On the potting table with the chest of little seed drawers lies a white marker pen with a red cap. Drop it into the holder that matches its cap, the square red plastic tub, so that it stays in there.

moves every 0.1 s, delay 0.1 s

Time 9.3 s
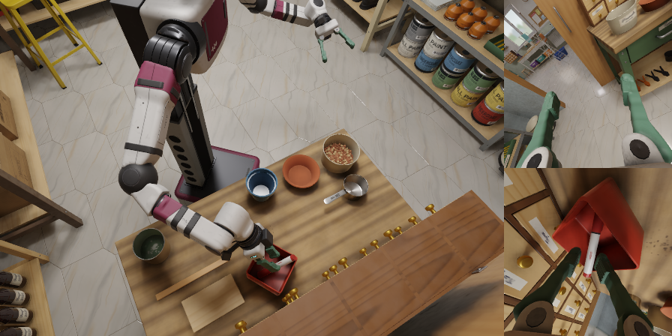C562 R519717291550581470503533594029e437659328 L588711487541531414410531468100e507686534

hold
R498494501
R496483502
R495472504500500500540
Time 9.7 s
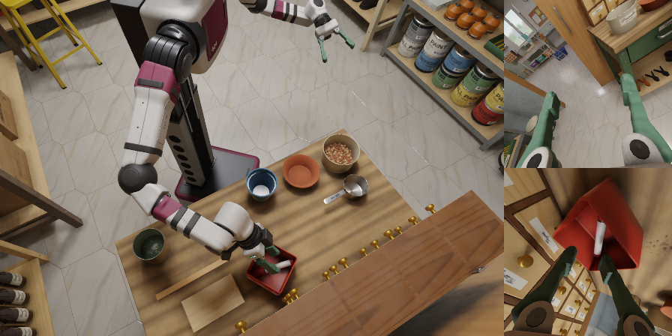C562 R519716291550581470503533594038e436658328 L588712487541531414410531468100e507686534

R493463504500500500540
R494458504500500500540
R496457503500500500540
R497462502500500500540
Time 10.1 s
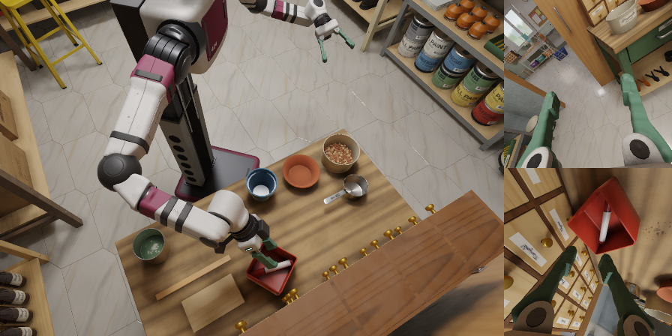C562 R516701293550581469503534594039e433640324 L588711487541531414410531469100e507686534

R498470501500500500540
R500481501500500500540
R501492501500499500540
hold
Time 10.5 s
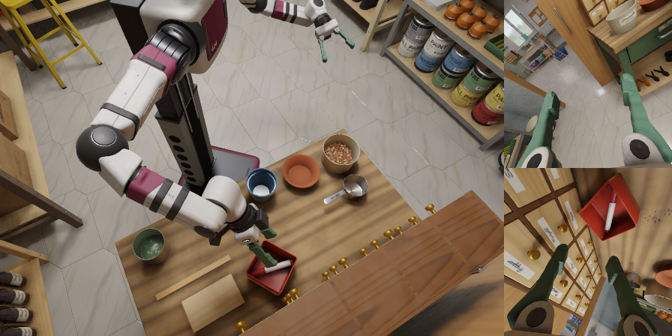C562 R515687294550581469503534594069e435618324 L588712487541531414410531468100e507686534

hold
hold
hold
R500500500
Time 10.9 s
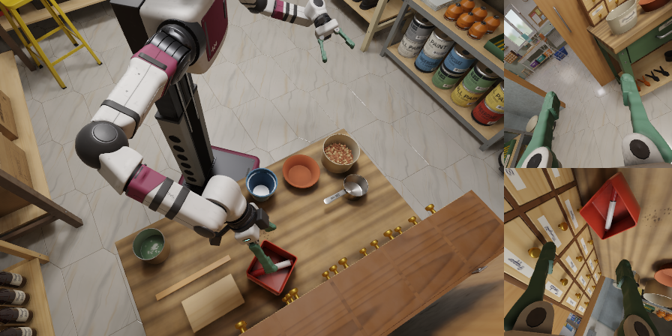C562 R515687294550581469503534594100e436617324 L588711487541531414410531468100e507686534

hold
hold
hold
hold
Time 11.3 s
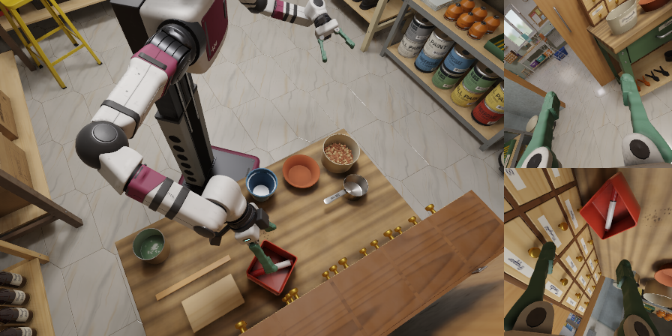C562 R515687294550581469503534594100e436617324 L588712487541531414410531468100e507686534

hold
hold
hold
hold
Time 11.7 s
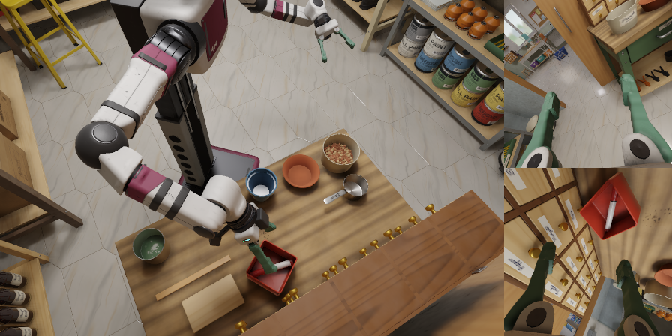C562 R515687294550581469503534594100e436617324 L588711487541531414410531469100e507686534

hold
hold
hold
hold
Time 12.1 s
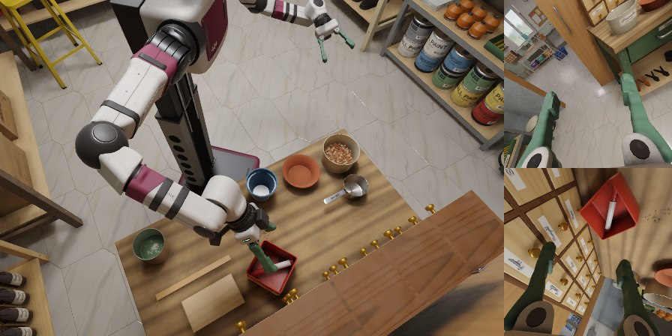C562 R515687294550581469503534594100e436617324 L588711487541531414410531469100e507686534

done
